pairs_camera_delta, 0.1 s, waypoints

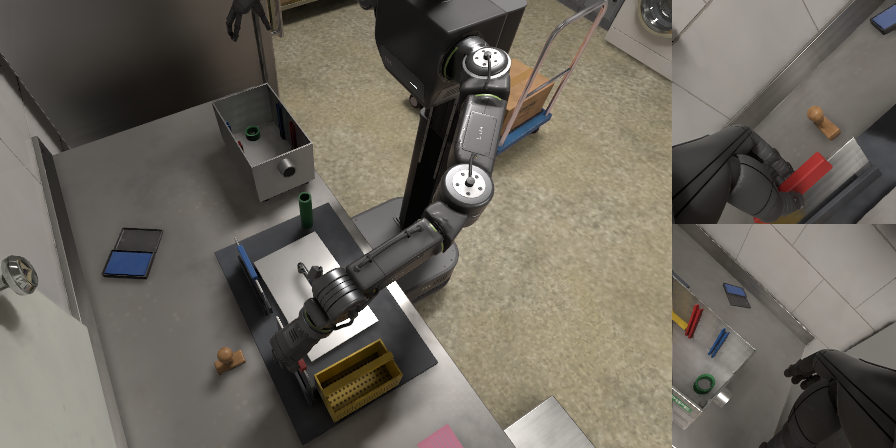R -227 -516 1137, 0 57 82, -87 40 -27, 81, tips 13 -10 103, 18 89 104, 3 90 105, -11 90 102, -24 88 86. L -86 244 813, 0 57 82, 88 -39 27, 8, tips 13 -24 105, 18 -44 106, 3 -45 105, -11 -43 104, -23 -43 92. Base. Camera 934, 0 -57 -82

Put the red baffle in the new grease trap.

R: position x=-4 y=-7 z=+4 rotation rx=+0.0 ry=+0.0 rz=+0.0 | L: position x=+0 y=-6 z=-9 rotation rx=+0.4 ry=-0.3 rz=+0.3 grip=-8 thumb thumb_x=+2 thumb_y=-25 thumb_z=-8 index index_x=-1 index_y=+11 index_z=-4 middle middle_x=+0 middle_y=+3 middle_z=-2 ring ring_x=+1 ring_y=+6 ring_z=-3 little little_x=+1 little_y=+2 little_z=+0 | base forward=+0 left=+0 turn_left=+0.0
